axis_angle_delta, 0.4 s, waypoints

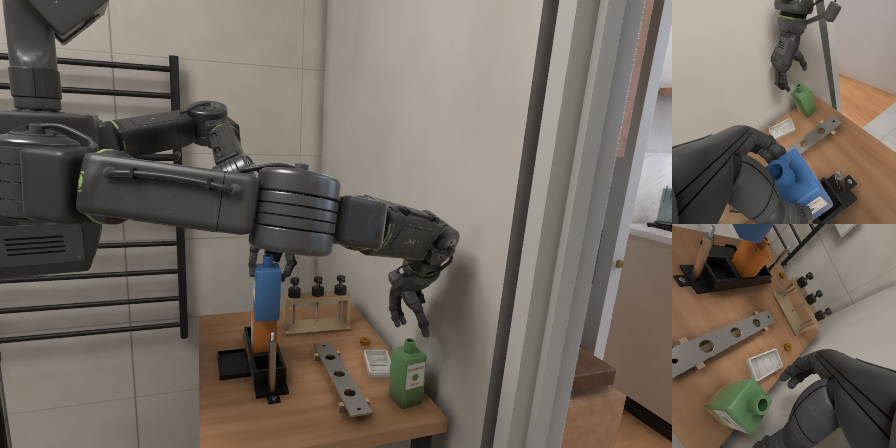R 630 -233 158, 22 -19 -96, 3 98 -18, 66, tips 13 0 105, 20 78 106, 5 78 106, -8 34 56, -18 33 50. L 410 -54 226, -23 -17 -96, -96 22 20, 45, tips 14 -9 105, 20 -66 105, 5 -67 105, -9 -36 47, -18 -36 43. Base. Camera 156 -821 517, 45 86 -23, 89 -45 4

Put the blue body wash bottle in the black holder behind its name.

right position: 0.1 -0.1 0.0; rotation: -0.48 -0.42 0.77 0.9; thumb: 0.0 0.0 0.0; index: 0.0 0.0 0.0; middle: 0.0 0.0 0.0; ring: 0.0 0.0 0.0; little: 0.0 0.0 0.0
left position: 0.0 -1.1 -8.6; rotation: -0.09 -0.09 0.99 3.6; gripper: 3.0; thumb: 0.0 -2.2 -0.3; index: -0.1 1.2 -0.2; middle: -0.1 1.0 -0.3; ring: 0.0 0.0 0.0; little: 0.0 0.0 0.0
base: 0.0 0.0 0.0
